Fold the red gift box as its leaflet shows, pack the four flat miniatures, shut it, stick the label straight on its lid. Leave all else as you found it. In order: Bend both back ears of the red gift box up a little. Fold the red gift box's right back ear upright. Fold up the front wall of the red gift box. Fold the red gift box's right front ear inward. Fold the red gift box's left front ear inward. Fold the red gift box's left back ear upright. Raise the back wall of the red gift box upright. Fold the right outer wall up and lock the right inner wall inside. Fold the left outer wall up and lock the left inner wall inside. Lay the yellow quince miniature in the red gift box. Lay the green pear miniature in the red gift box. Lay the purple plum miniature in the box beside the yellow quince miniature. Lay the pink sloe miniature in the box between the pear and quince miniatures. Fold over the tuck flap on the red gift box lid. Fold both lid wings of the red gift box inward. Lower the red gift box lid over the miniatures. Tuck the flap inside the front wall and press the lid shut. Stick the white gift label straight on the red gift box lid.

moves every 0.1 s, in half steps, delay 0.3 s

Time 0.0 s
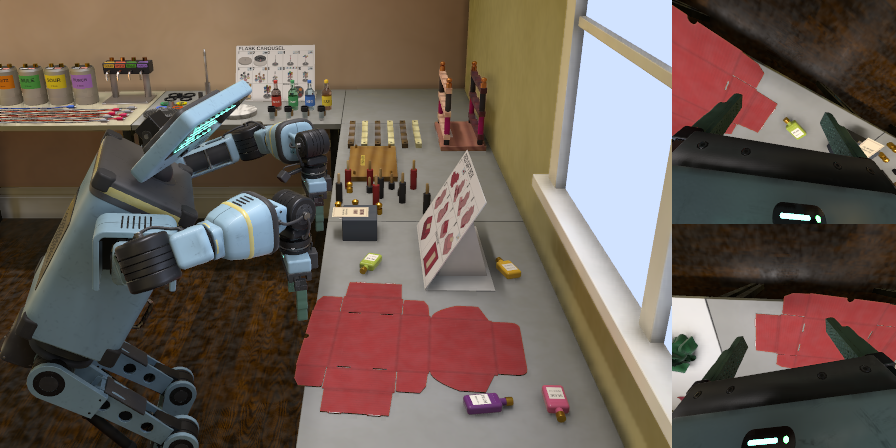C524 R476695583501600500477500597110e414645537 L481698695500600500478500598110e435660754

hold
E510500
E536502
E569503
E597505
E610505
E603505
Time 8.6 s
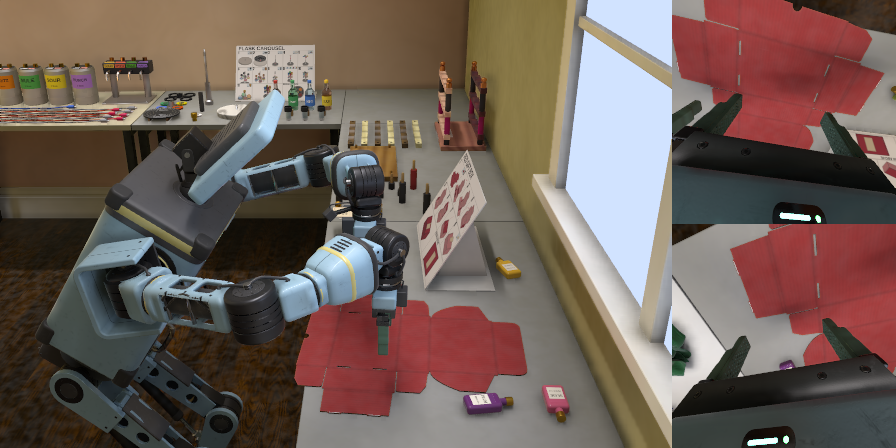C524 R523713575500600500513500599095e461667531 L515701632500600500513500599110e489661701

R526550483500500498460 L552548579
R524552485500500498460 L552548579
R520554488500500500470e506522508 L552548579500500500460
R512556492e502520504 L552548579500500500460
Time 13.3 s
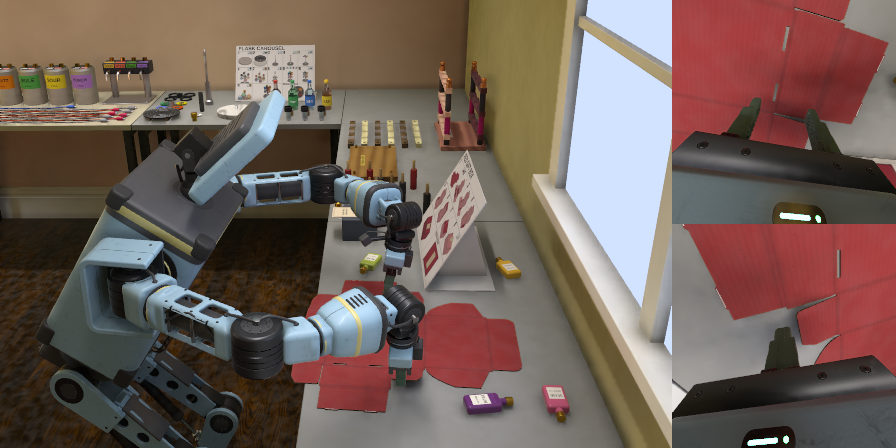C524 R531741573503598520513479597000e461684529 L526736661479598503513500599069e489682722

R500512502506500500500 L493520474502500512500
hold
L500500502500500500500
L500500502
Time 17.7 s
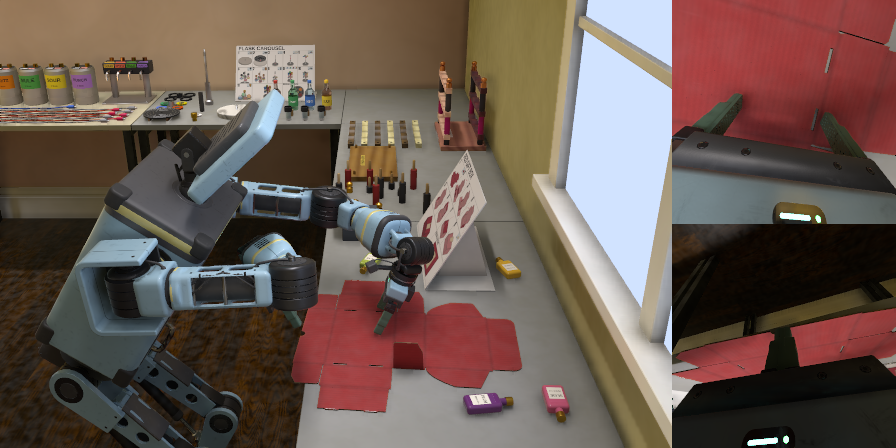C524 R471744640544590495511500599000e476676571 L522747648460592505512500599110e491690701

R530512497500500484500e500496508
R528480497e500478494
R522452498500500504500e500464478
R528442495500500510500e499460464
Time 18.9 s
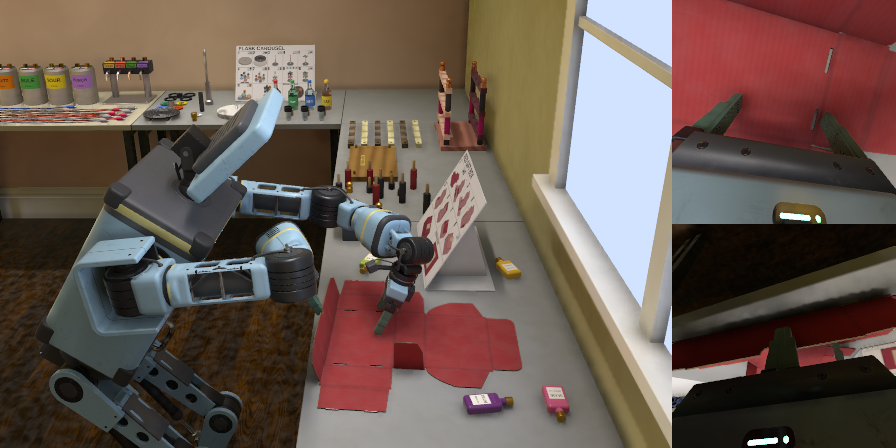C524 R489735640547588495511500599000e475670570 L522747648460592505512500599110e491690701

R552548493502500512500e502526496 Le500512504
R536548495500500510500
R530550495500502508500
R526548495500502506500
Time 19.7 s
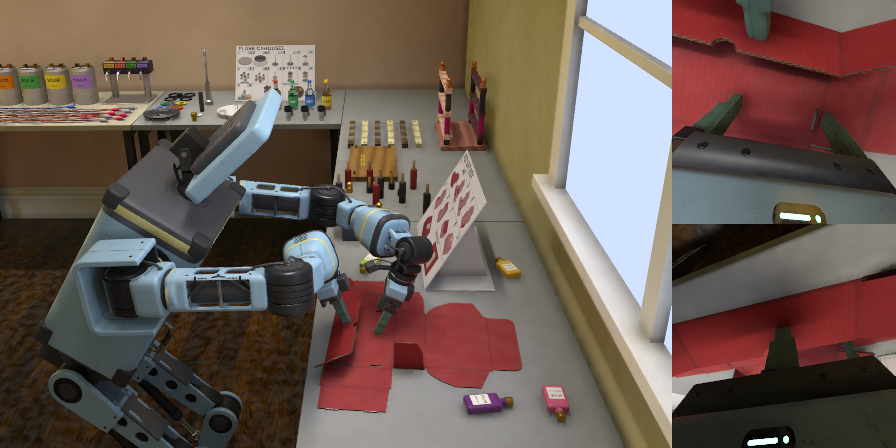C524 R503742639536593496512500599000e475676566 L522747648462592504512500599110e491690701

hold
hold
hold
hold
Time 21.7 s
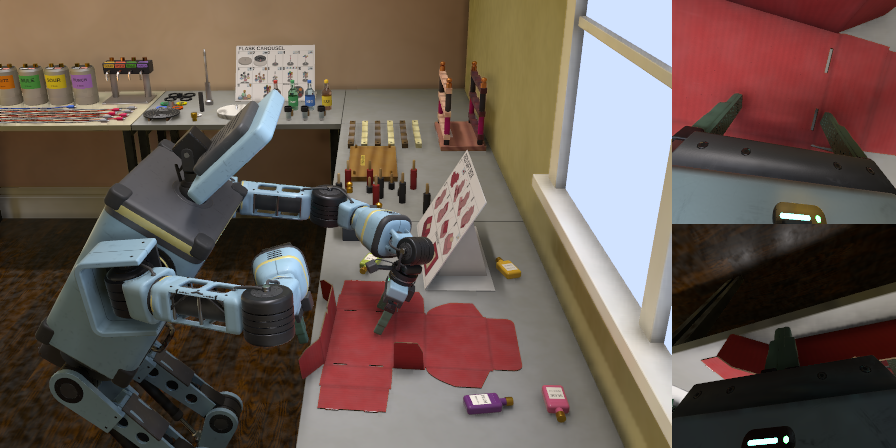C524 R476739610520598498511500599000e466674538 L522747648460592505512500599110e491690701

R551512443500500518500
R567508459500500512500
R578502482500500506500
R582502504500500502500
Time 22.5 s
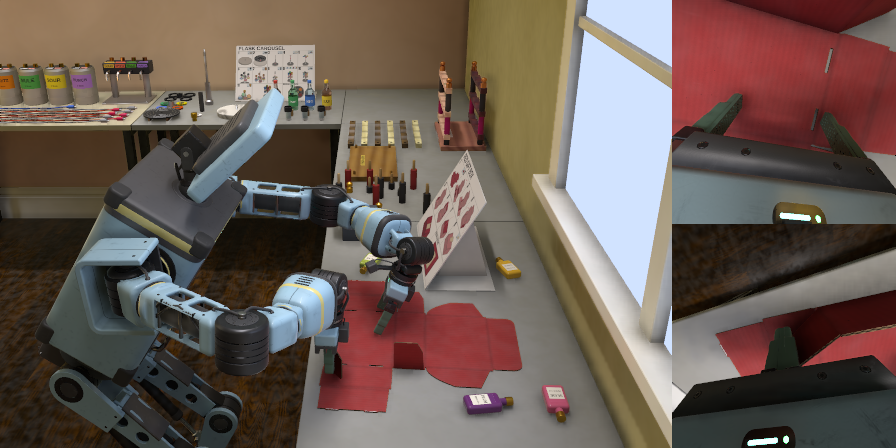C524 R494743590500600501511499599000e455678523 L522747648460592505512500599110e491689701

R489502570534500495500
R471502561530500495500
R465502545522500498500e490512486
R469500531514500500500
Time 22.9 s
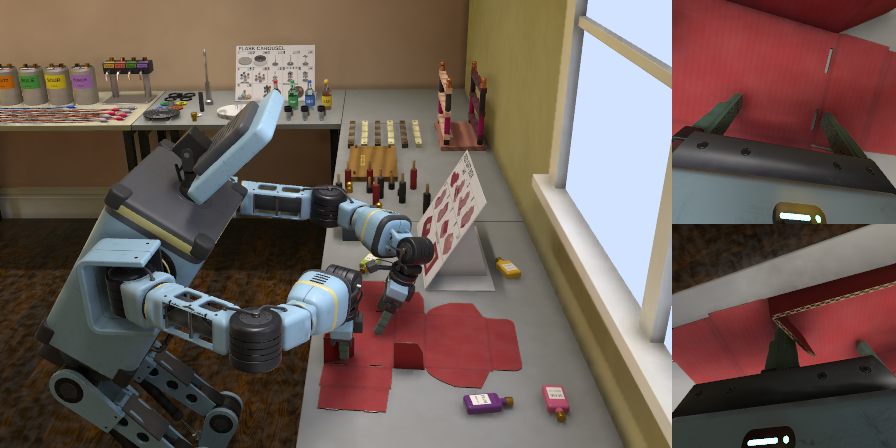C524 R500743605502598520511480597000e460681529 L522747648460592505512500599110e491690701

R482500514508500500500
R498504506502500502500
R530504507490500504500
R564506511480500504500 L496524504500498500460
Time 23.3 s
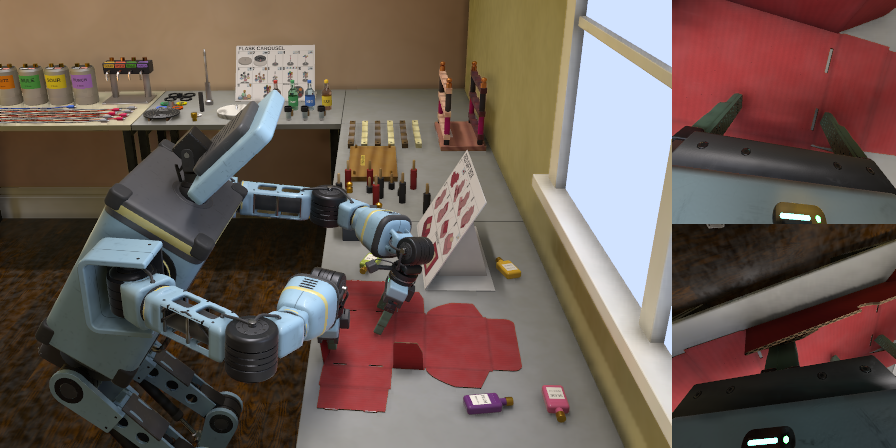C524 R494742614505594533510466594000e459684527 L522747648460592505512500599110e491690701

R586506514472500503500 L496502516500498496460
R586506514468500503540 L493472532500498490460
R562504513472500503540e536478581 L483440544498498484460
R534506507478500500540 L469422547496500478460
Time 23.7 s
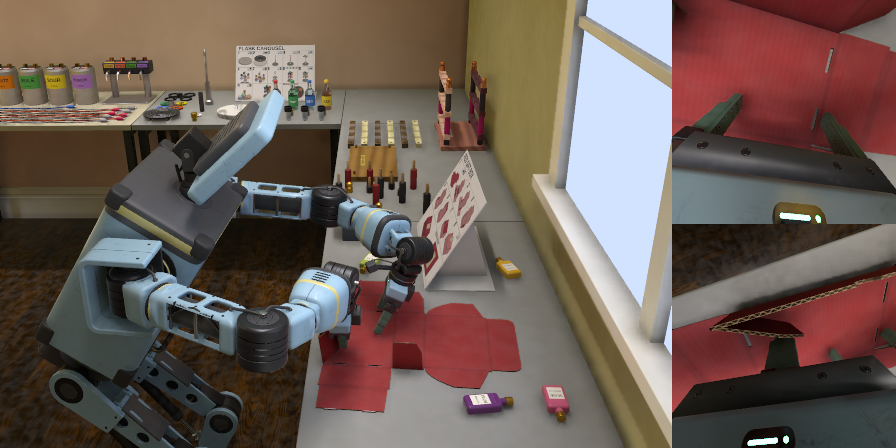C524 R503743615502597524511475596000e463684533 L522747649461592505512500599104e491690702

R518508506484500500540 L453430547498500478460
R508512504488500500540 L439442545498500480460
R504514504492500500540 L431448545498500478461
R500516504494500500540 L425456542498500480500
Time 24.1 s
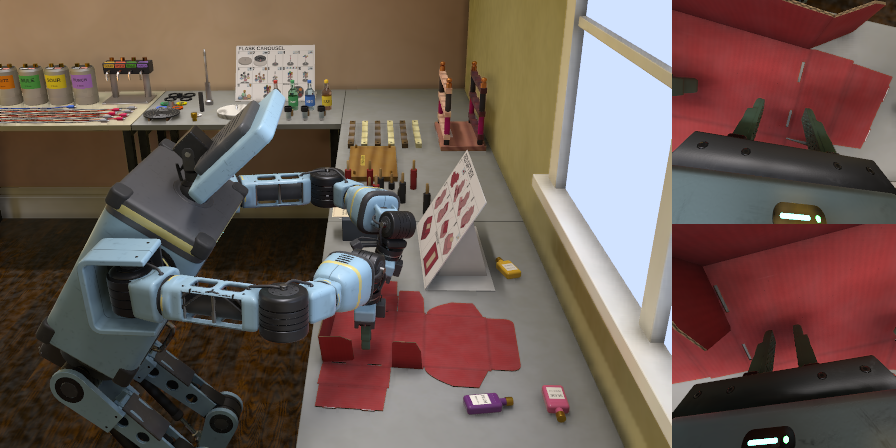C524 R514744618501600506511494599033e471680550 L516735658474597503512500599046e490683719

R498522502496500500531 L417474534498500482500
R500524500 L408494524498500486500e471490553
R498526500 L408512518500500488500e477496541
L416530518500500490500e481508532
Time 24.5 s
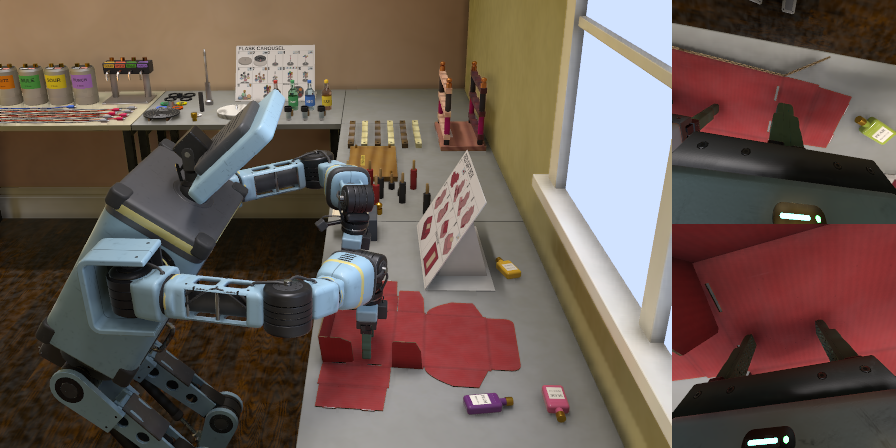C524 R515747619500600500512500599097e473681556 L498724668492600501512500599000e481677742

L446560513500500494500e488526520
L482584510e492540516
L516580516
L544560521
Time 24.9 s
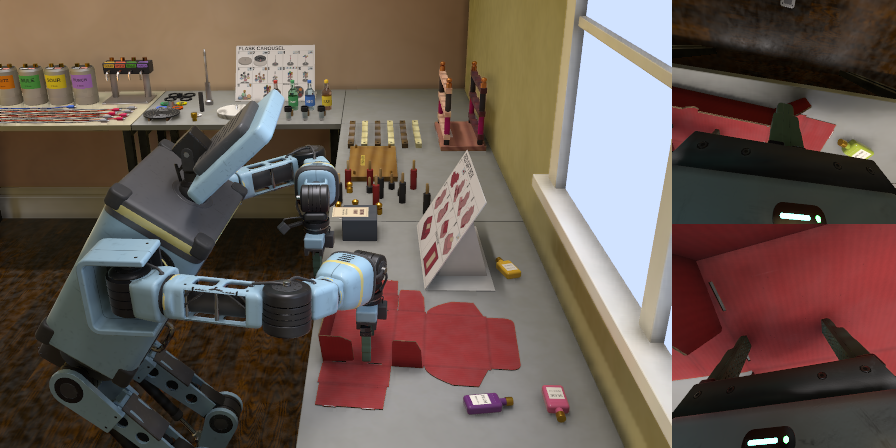C524 R515747619501600500512500599099e473681556 L481728672500600500512500599000e478677748

L565536525
L576514520
L580504502
L580500478498500500500
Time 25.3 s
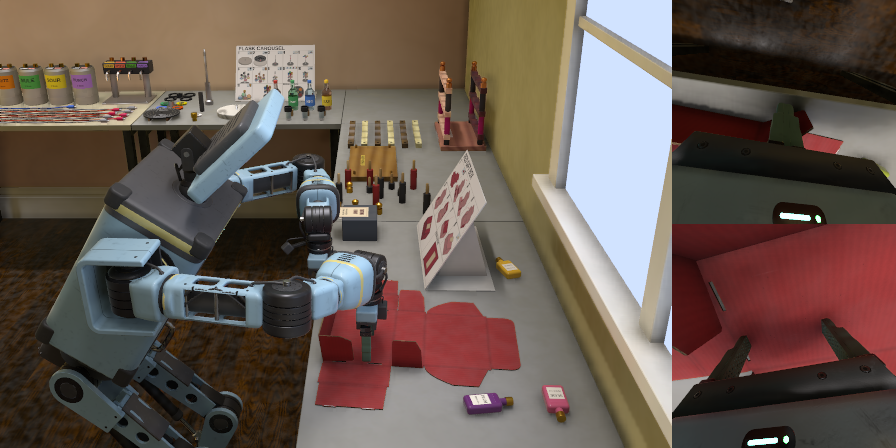C524 R515747619501600500512500599099e473681556 L488744676500600500512500599000e475685752

L567500453494500500500
L549500435488500500500e529500453
L522502426476500503500
L498500424468500503500
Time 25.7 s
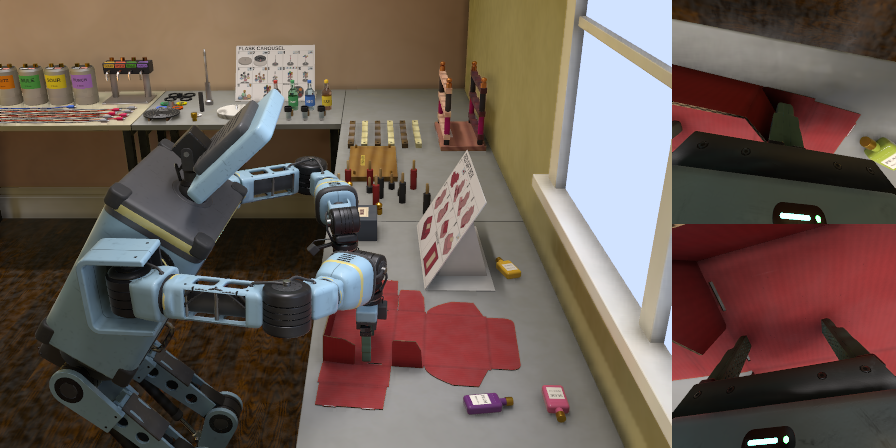C524 R515747619501600500512500599099e473681556 L503744674500600499512501599000e477686749

L475502435468500503500
L459502447470500503500
L457502465476498503500
L464502479484500502500
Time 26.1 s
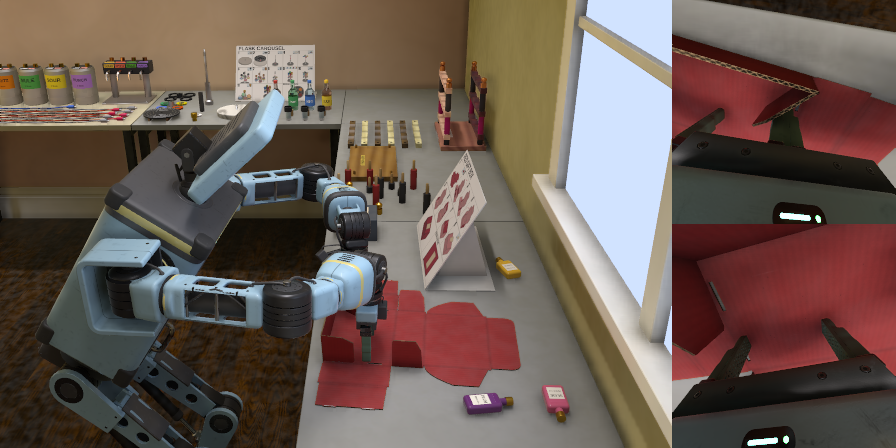C524 R515747619501600500512500599099e473681556 L504744656497598478512522597000e481689742

L480502490
L500502500500500500500
L528502517512500500500
L555502535522500500500
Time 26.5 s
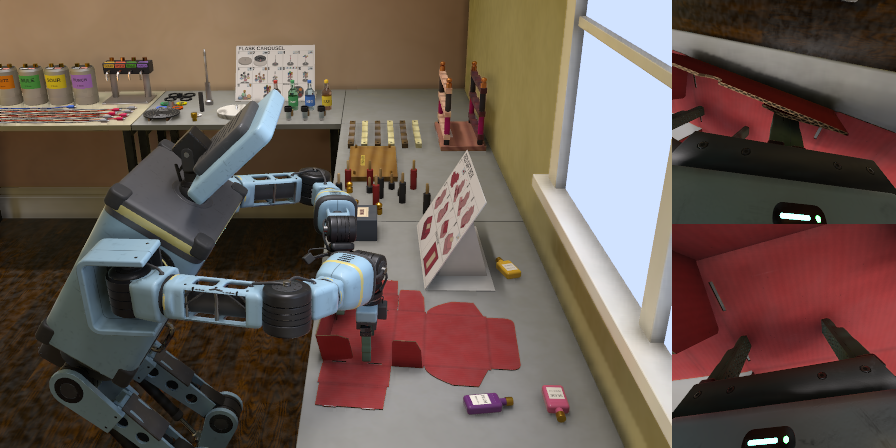C524 R515747619501600500512500599099e473681556 L496744651497594466511534593000e479693744

L561500555524500497500e508470492
L560502573522500498500e498474508
L562500579506500500500
L568500577490500502500
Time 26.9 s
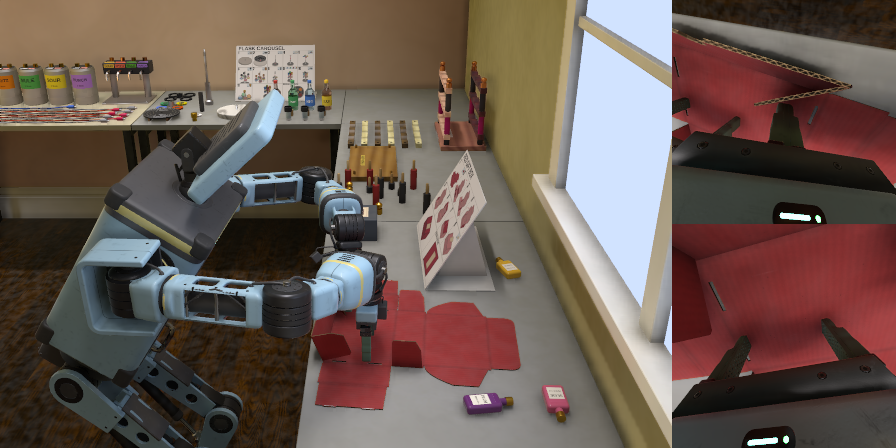C524 R515747619501600500512500599099e473681556 L504744656497597476511524596000e481691742

L576502572484500502500
L581504566486500500500
L587510554488500500500
L589514538492500500500
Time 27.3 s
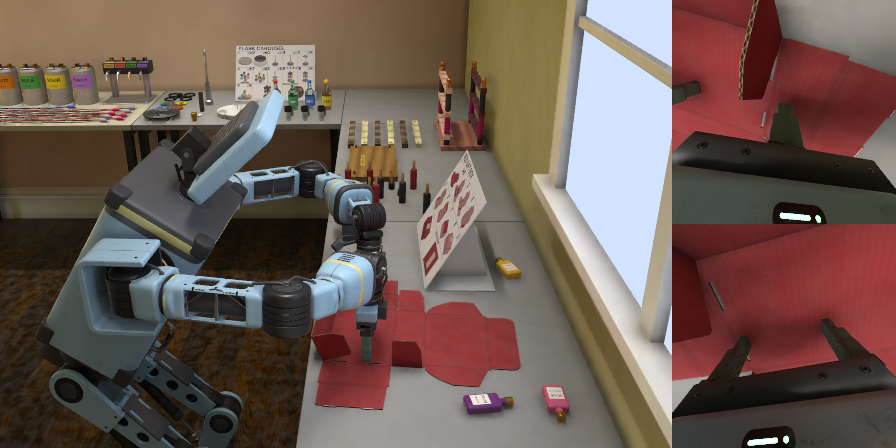C524 R515747619501600500512500599099e473681556 L518744673497597477511523597000e477688748

L578520510496500500500
L562522487498500500500
L536516483
hold
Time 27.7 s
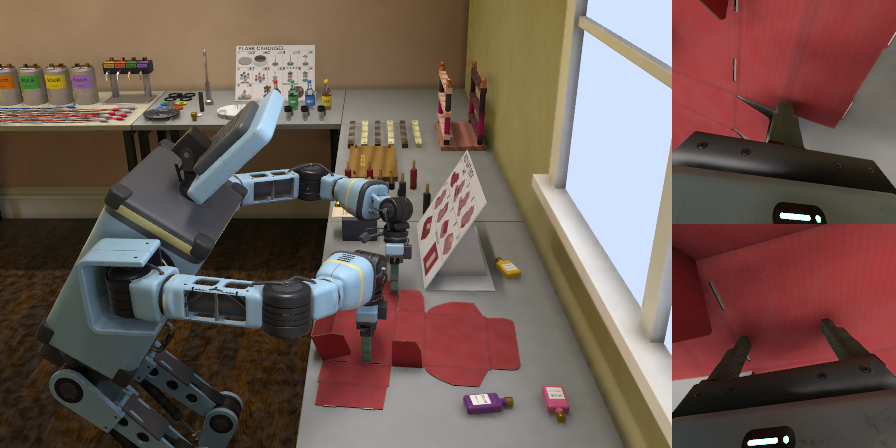C524 R515747619501600500512500599099e473681556 L536746683497595469511531595000e477691749

hold
hold
hold
hold
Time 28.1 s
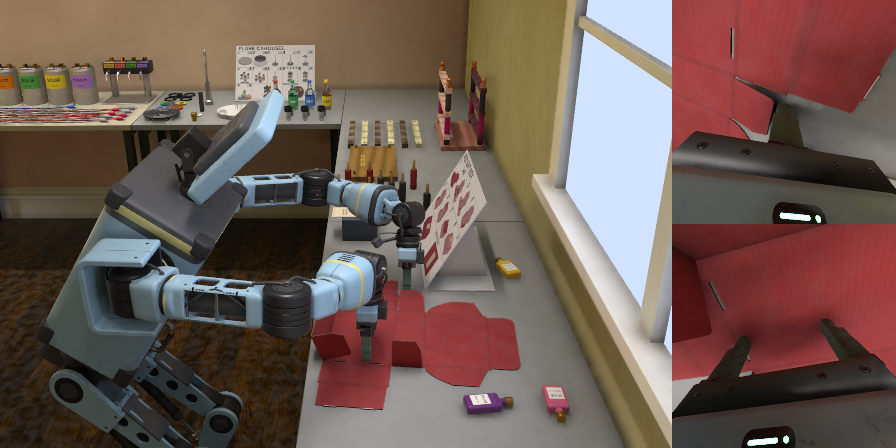C524 R515747619501600500512500599099e473681556 L542748681496595469511531594000e481692741

L504504500
hold
L504504500
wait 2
L504484484496502500500
L503466466490504502500
L501454452486502502500
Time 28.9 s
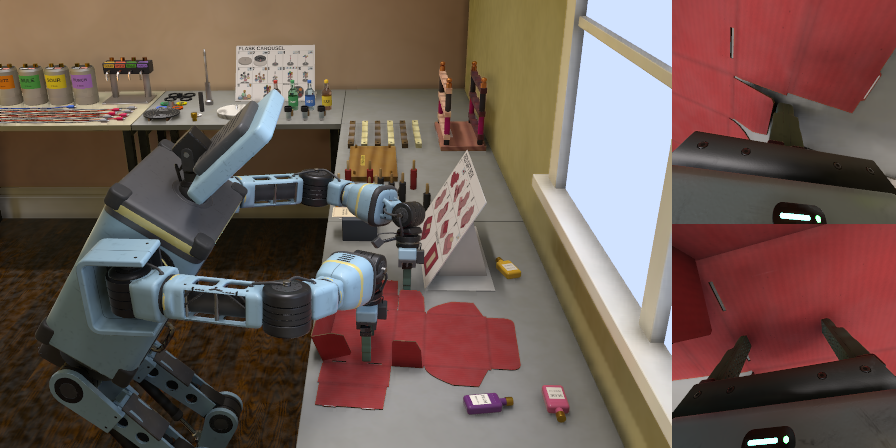C524 R515747619501600500512500599099e473681556 L542748681497595469511531594000e481692741

R498526502 L497456436484502502500e510484484
L493468432e513484476
L493478434502500500500
L493498432506498500500
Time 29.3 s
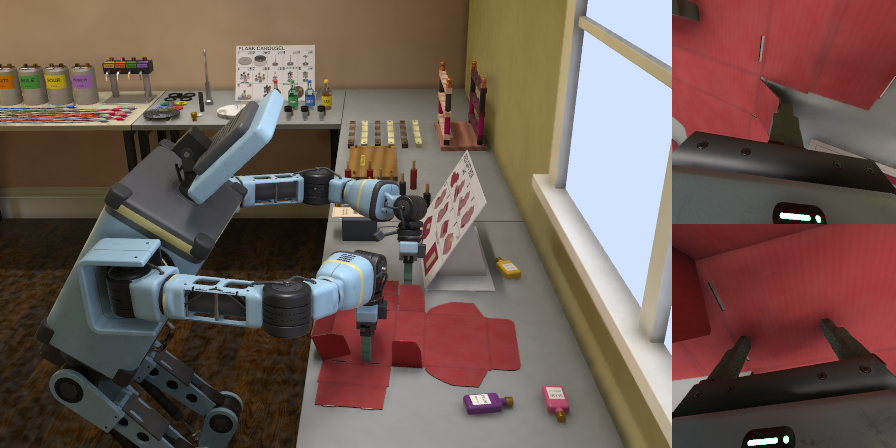C524 R515747619501600500512500599100e473681556 L542739671495592460512540591000e483690738

L495516434508498500500
L497536444508500498500
L497548456508500498500
L497550472508500500500
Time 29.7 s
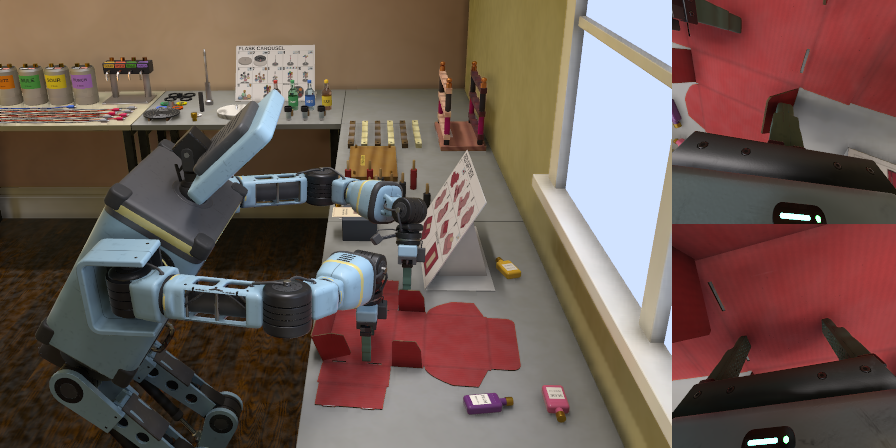C524 R515747619501600500512500599100e473681556 L540738657495593464512537592000e487688729

L500542486506500500500
L502526496
L502510500
L504490506
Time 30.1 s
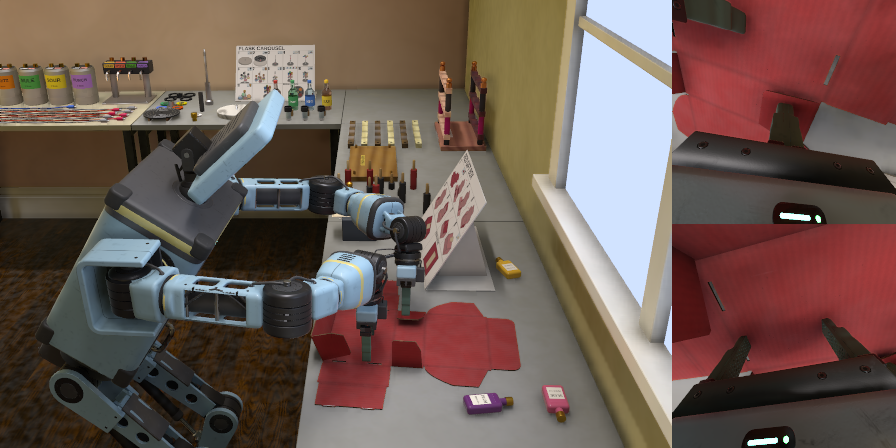C524 R515747619501600500512500599100e473681556 L539747650496595469512531594000e488691723

R498522500500500502510 L506466514502500502500
R496496506 L509452526512500500500
R492464510498502502500 L511454530526500497500
R488426518500502498500e500456506 L513448528532502501500
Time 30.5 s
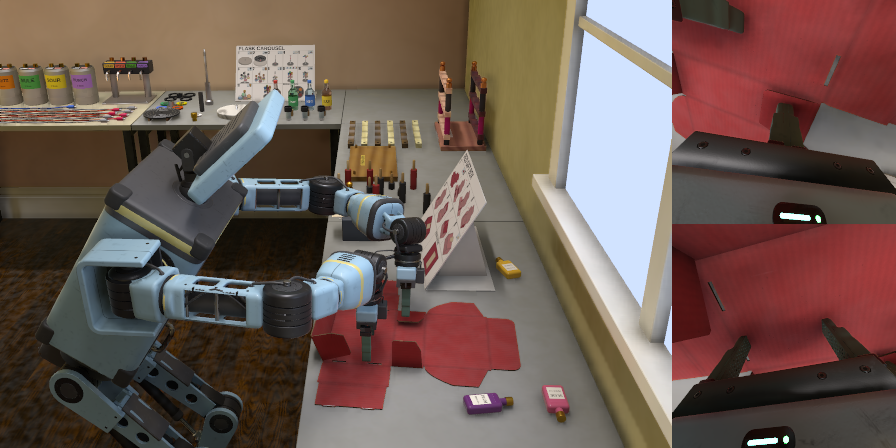C524 R515747619501600500512500599100e473681556 L539745650496595470512531594000e488691723

R482408522500502494500e496442502 L515442526530502507540
R467416527498502486500e494440500 L515448524526502511540
R451430533498500478500 L516460520522500512540
R437454541497500472500 L516482514514500510531
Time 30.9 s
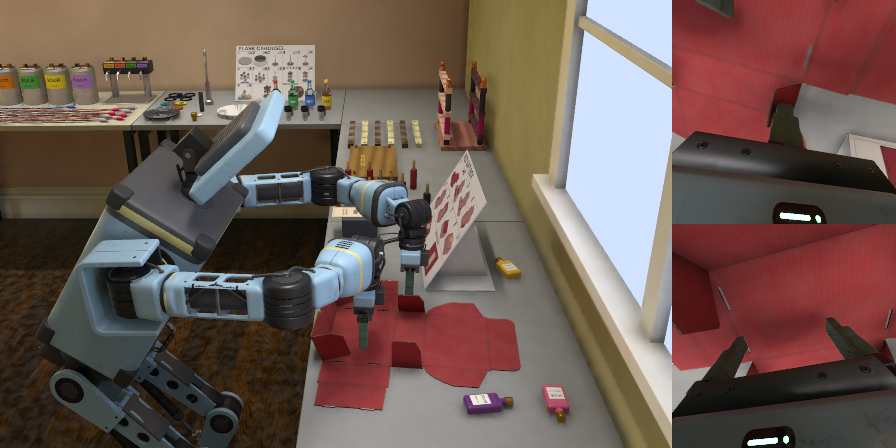C524 R513736622501600500513500599110e473676557 L542733657495599488513513598000e490682719

R429474550497500470500 L518498510506500508500
R425494554495500472500 L518512508502500508500
R423502554495500472500 L516514508500500508500
R427508554497500470500e503474568
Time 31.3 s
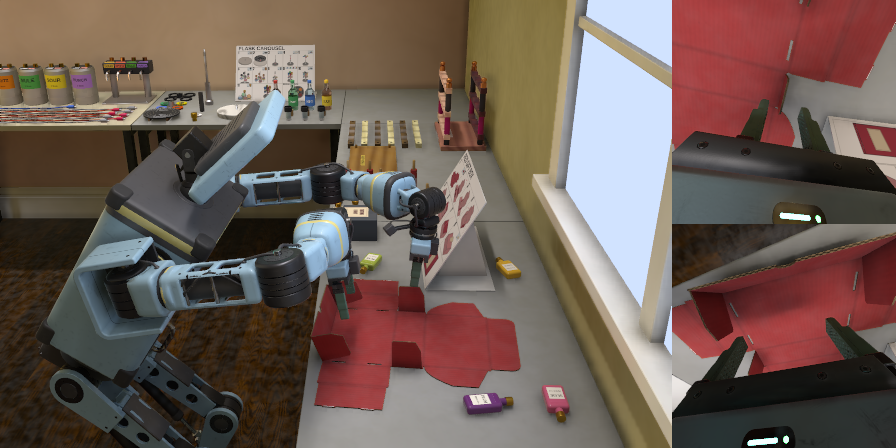C524 R502723630519598498513500599110e472664557 L546726660487599501513500599044e491676707

R435516551497500470500e502476578
R461538541497500468500
R491558528497500468500
R506562518497500472500
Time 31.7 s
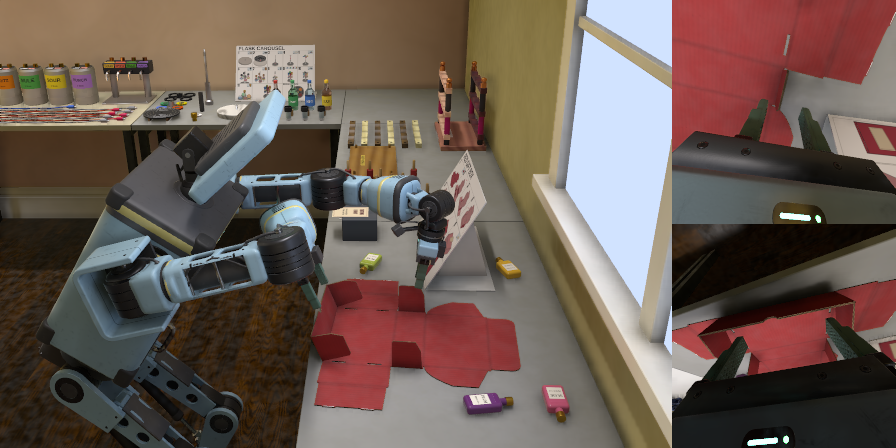C524 R485723642541591495513500599110e472658569 L548728662483598502513501599044e491677700

R510554512497500476500
R506532508498500486500
R502510502
hold
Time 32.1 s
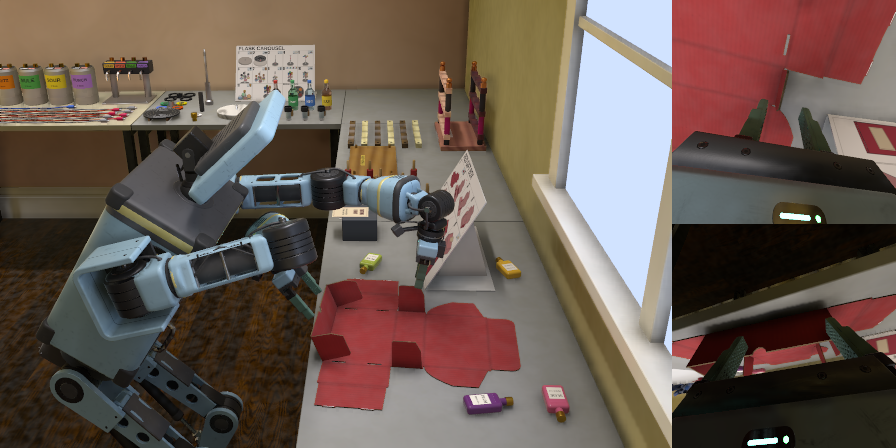C524 R483735648561579492513500599110e473661585 L548728662483599502513500599044e491677700

hold
hold
hold
hold
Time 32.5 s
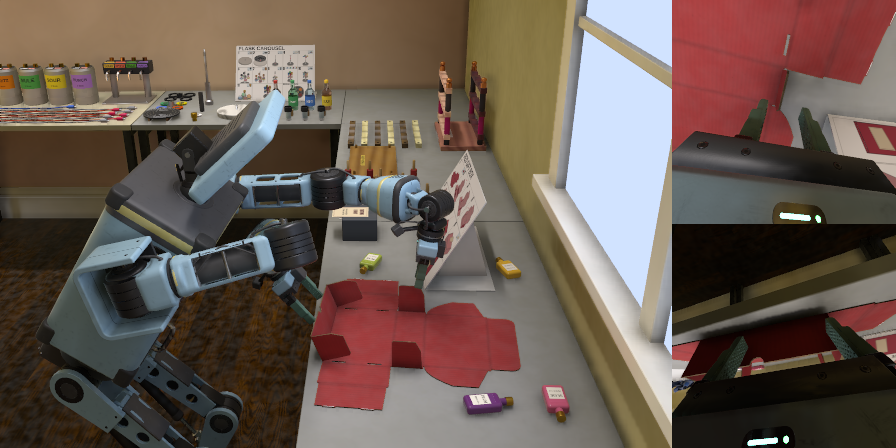C524 R484738649564577491513500599110e473663589 L548728662483599502513501599044e491677701

L498500500
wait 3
R514514496e500502500 L496520500
R528526493 L492542498
R528522495 L492550498500502500500
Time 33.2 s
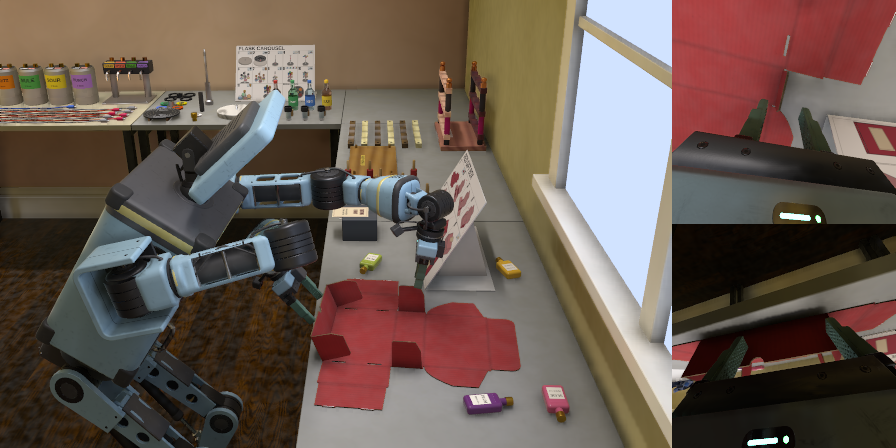C524 R484738649564577491513500599110e473663589 L548728662483599502513501599044e491677701

R520510496 L494544496500502500460
R510502498 L496524492500500500460
L496508490500500500463
L498500492
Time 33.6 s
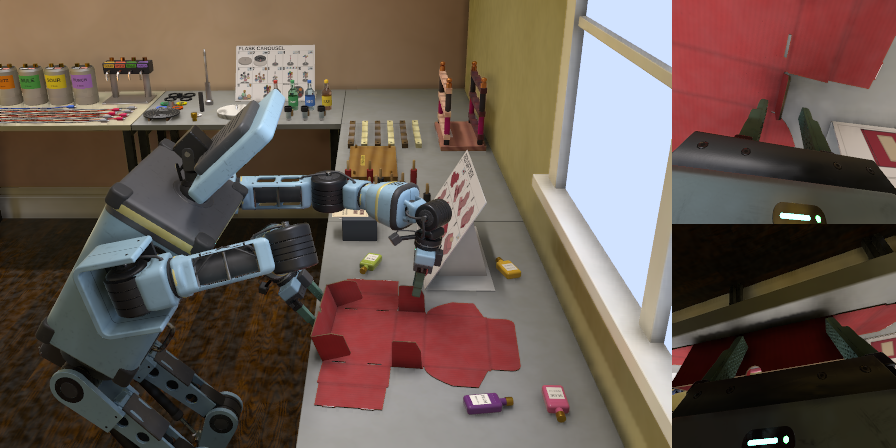C524 R488742648564577491513500599110e474665588 L546735661483598502514500599044e491680703

hold
hold
R502500500 L498498500
R506500500 L484488502500500492500
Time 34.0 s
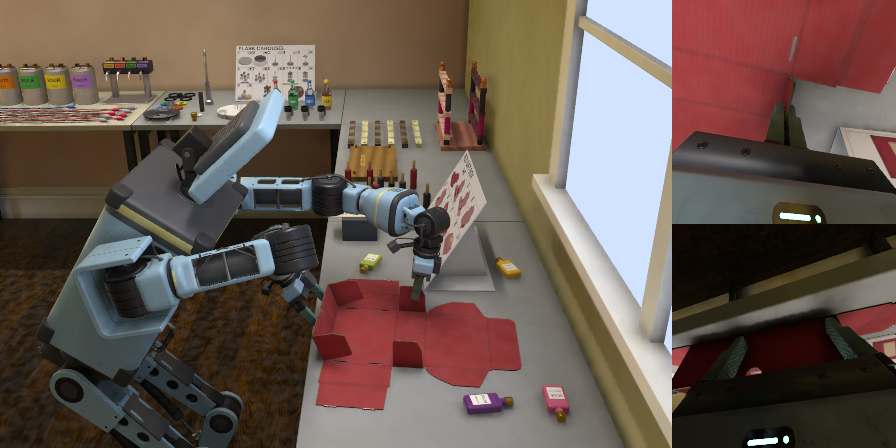C524 R490742647564577491513500599110e474665587 L546739660483599502514500599002e491682702

R510500500 L468478505498500486500
R508498500 L458478507498500482500
L450486507498502484500
L442494507498502488500
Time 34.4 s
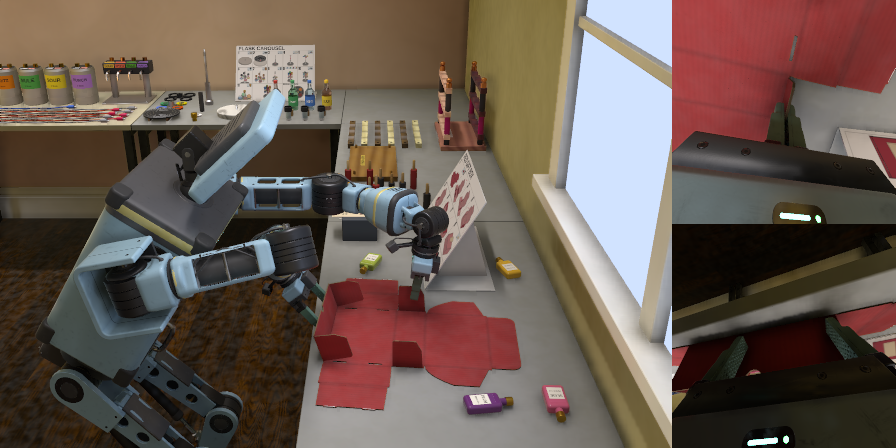C524 R490742647564577492513500599110e474665586 L544737660488599502513500599002e491680711

L440502507500502490500
L440512507500504490500
L440520505500504488500e485500544
L444528507502504490500e487500534
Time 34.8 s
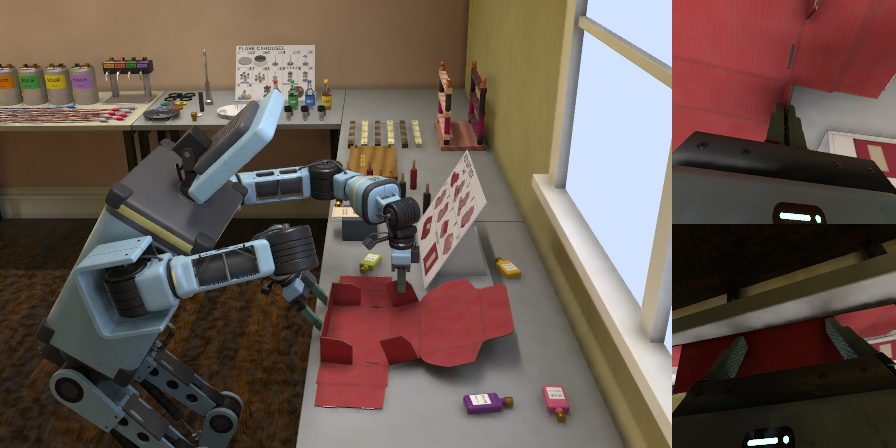C524 R489742648563577493511500599110e474665586 L535734662505600499512501599003e488679727

L448536507502504490500
L454546507502504492500
R510502496 L460552505502502496500
R484498492500506500500 L476542505502502502500
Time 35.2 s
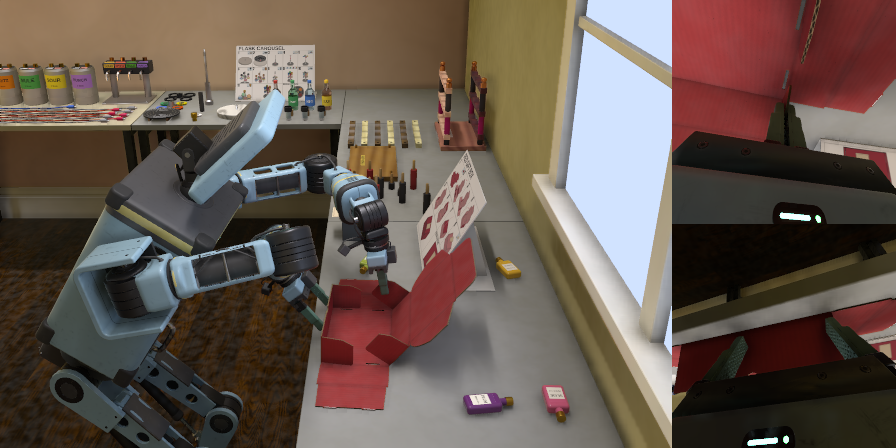C524 R490742648563577493511500599110e474665586 L525736662518598496512501599003e485678735

R454496485500506506460e498492502
R443492453502504518460e499486460
R452486417505502528460e500486398
R466484399507500534460e489484366 L500518500
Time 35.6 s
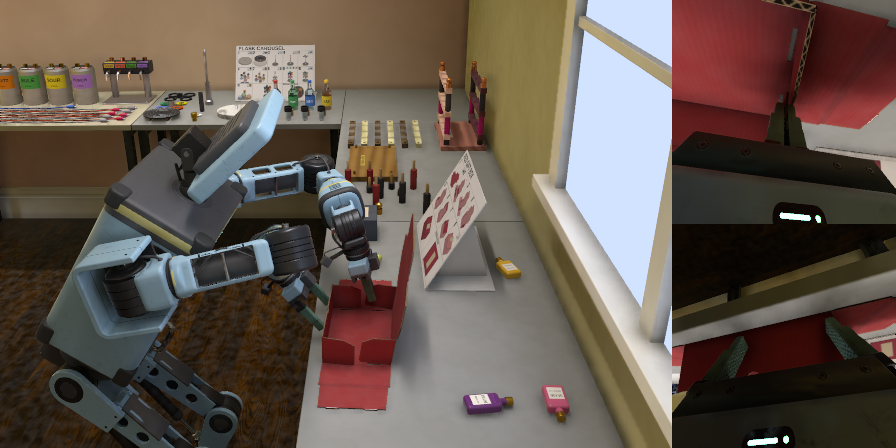C524 R487741647563578492512500599109e474664586 L518741663527596496514501599003e483681740

R476486394507498534460
R490482396511498530460
R502482398515498526460
R508484398517496524470e421506350
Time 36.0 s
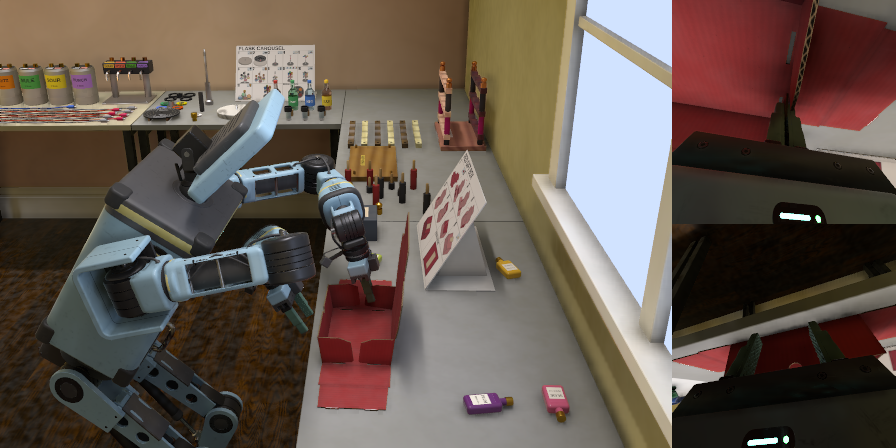C524 R477739629545589495513499599051e471661559 L518742663526596496514500599002e483682740

R512484400516496522500e407506362
R514482400516498520500
R518484400516498520500
R530486401516496518500
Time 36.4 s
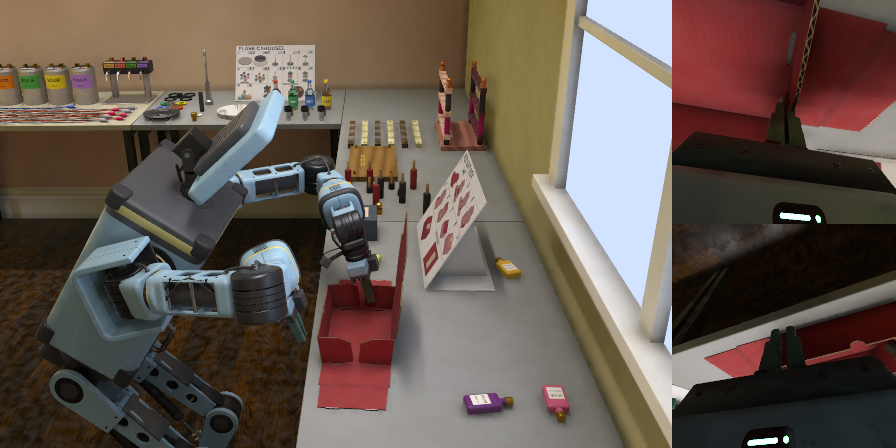C524 R477735609529595505512491599001e460662532 L518742663526597496514501599002e483681740

R540490405516496514500
R550492411518498510500
R558496415518498508500e462516479
R564498417516498508500
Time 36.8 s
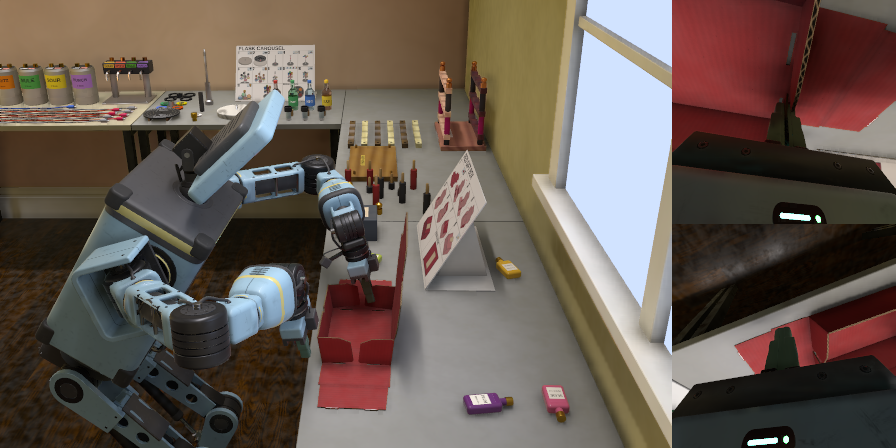C524 R482731584514597521511478597000e433668506 L518742663526597496514500599002e483681739

R566498419516498506500
R556498429516500504500
R545498443512500504500
R527500467506498502500
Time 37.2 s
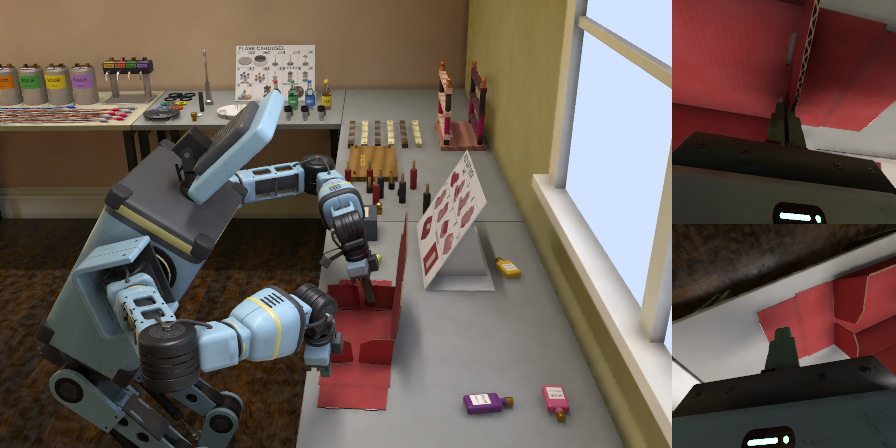C524 R495729564508594535512465593000e427672502 L518742663526597496514501599002e483681739

hold
hold
hold
hold
